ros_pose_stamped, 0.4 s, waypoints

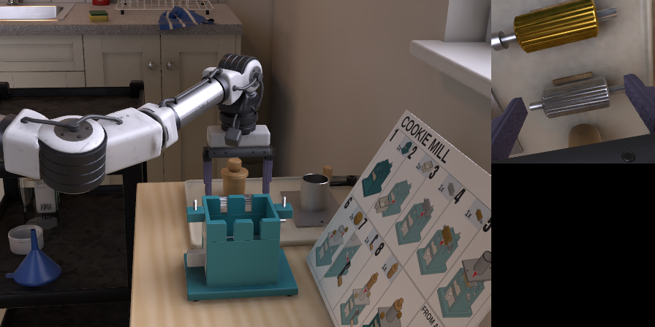R 856 -25 63, 0 1 -100, -97 25 0, 98. Base. Camera 419 -1105 554, 36 86 -35, 93 -38 2
pose: {position: {x: 0.8560, y: -0.0249, z: 0.0631}, orientation: {x: -0.611, y: 0.792, z: 0.003, w: 0.004}}
gripper: {position: 0.0979}
base: {forward: 0.0000, left: 0.0000, turn_left: 0.000}

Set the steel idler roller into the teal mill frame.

pose: {position: {x: 0.8571, y: -0.0236, z: 0.0428}, orientation: {x: -0.614, y: 0.789, z: 0.005, w: 0.000}}
base: {forward: 0.0000, left: -0.0001, turn_left: 0.000}
